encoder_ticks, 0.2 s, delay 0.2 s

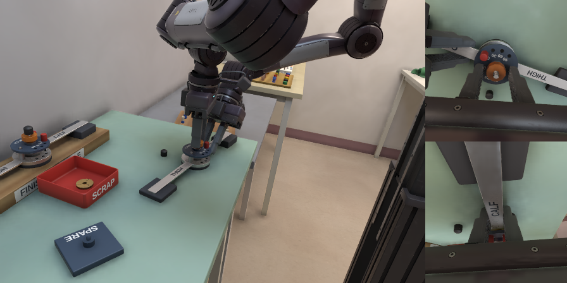R joints -6 15 -18 85 -53 -36 -10, 365 -40 861, 12 57 -82, -98 20 0, 18. L joints 33 13 -62 78 -81 -55 142, 376 15 907, 0 1 -100, -10 99 1, 36. Torso joints 945. Base. Camera 173 656 1224, 23 -87 -43, -95 -30 11
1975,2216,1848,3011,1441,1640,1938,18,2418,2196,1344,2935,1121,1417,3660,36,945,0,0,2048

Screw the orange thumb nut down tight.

1977,2215,1846,3009,1442,1637,1937,0,2417,2197,1345,2937,1121,1418,3660,0,945,0,0,2048
